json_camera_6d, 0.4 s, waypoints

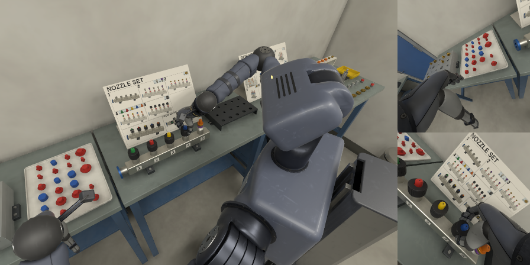R -59 -15 924, -2 72 69, -71 -50 50, 33, tips 15 22 124, 24 70 125, 6 70 125, -10 43 56, -22 42 51. L -366 276 561, -1 71 70, 83 40 -40, 96, tips 15 12 123, 21 -106 124, 4 -106 125, -13 -107 122, -28 -104 102. Base. Camera 761, 1 -71 -70
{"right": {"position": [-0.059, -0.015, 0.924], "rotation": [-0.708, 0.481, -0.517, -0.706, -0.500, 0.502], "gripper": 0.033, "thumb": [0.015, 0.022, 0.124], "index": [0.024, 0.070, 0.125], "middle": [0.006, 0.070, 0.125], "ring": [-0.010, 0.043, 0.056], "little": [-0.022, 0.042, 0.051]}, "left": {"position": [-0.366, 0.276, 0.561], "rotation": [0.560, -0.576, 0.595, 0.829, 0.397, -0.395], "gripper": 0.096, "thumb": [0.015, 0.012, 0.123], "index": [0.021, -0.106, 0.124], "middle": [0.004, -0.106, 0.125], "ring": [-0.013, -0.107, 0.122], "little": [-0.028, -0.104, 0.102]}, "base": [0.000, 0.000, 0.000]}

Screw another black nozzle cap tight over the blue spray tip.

{"right": {"position": [-0.060, -0.015, 0.925], "rotation": [-0.999, -0.033, 0.018, 0.036, -0.698, 0.715], "gripper": 0.018, "thumb": [0.018, 0.043, 0.119], "index": [0.023, 0.059, 0.123], "middle": [0.006, 0.060, 0.122], "ring": [-0.010, 0.042, 0.056], "little": [-0.022, 0.042, 0.051]}, "left": {"position": [-0.365, 0.276, 0.561], "rotation": [0.560, -0.577, 0.595, 0.829, 0.397, -0.395], "gripper": 0.096, "thumb": [0.015, 0.012, 0.123], "index": [0.021, -0.106, 0.124], "middle": [0.004, -0.106, 0.125], "ring": [-0.013, -0.107, 0.122], "little": [-0.028, -0.104, 0.102]}, "base": [0.000, 0.000, 0.000]}
